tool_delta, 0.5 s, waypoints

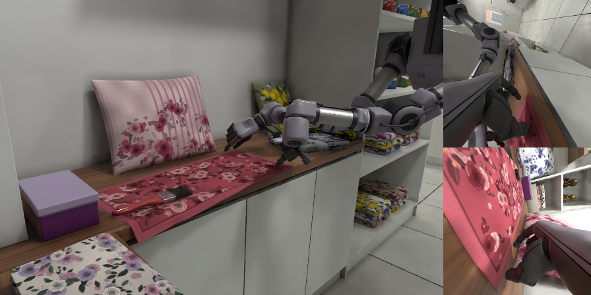R 41 347 1241, -56 75 36, -67 -15 -73, 29, tips 14 17 125, 23 80 126, 5 43 72, -11 41 64, -27 38 58. L 223 347 1067, -38 75 54, -70 15 -70, 32, tips 14 -15 124, 23 -79 126, 5 -44 73, -11 -41 64, -27 -38 58. Base. Camera 376, 0 27 96, 100 -1 0

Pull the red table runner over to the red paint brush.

R498480495503500500506t501494500i500501500m500500502r500500502l500500500 L498480502494499497504t500503500i501498500m500500502r500500502l500500500 B500500500
